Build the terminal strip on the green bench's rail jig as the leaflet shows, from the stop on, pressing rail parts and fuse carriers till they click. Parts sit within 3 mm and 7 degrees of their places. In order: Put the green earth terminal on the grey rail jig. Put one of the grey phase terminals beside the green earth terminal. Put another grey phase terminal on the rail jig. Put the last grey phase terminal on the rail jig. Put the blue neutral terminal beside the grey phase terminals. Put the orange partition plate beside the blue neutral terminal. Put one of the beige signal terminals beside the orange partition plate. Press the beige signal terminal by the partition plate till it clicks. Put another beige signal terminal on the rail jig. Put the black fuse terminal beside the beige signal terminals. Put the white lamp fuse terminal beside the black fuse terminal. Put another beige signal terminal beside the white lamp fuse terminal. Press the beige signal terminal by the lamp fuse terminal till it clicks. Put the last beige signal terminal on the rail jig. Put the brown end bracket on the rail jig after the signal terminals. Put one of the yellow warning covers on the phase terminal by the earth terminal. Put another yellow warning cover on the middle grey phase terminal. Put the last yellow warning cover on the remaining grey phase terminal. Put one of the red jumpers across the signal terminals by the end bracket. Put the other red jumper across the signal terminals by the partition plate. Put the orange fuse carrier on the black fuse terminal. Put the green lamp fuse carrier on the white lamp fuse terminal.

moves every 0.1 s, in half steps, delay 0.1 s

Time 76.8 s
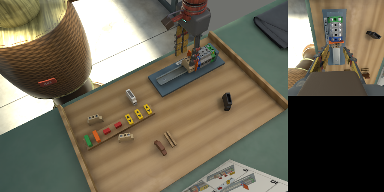C559 R527633368502600496551496414052e454487386

R555464435501522502500
R575488418503532501500
R581498411503538501500
R578504410503540501500
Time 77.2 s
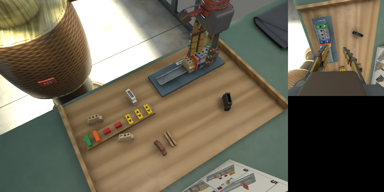C559 R538624356501600497538497408052e458489380

R573514414502542499500
R562534429501538497500
R547554447501532497500
R526556467501522497500
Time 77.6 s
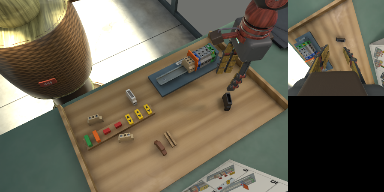C559 R555628338499600500510500400052e469504370

R510546488499514498500
R501524497
R497508503
R496498501499500498500
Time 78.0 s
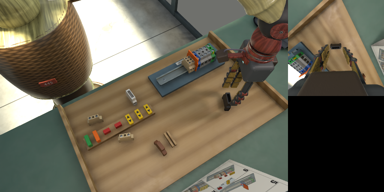C559 R559639333499600500498500400052e474514366

hold
hold
hold
R499510503
